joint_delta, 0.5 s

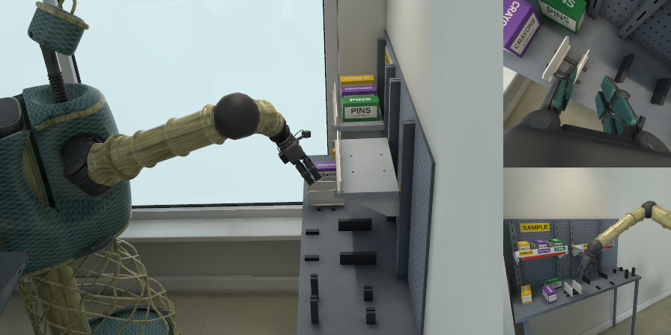R joints 124 43 44 116 70 62 92, 772 -257 916, 46 -21 -86, -30 -95 7, 44. Torso joints 591. Base. Camera -29 -1779 1898, 32 82 -48, 91 -40 -9

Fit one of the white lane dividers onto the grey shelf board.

R440446507483426541713500 B500500500
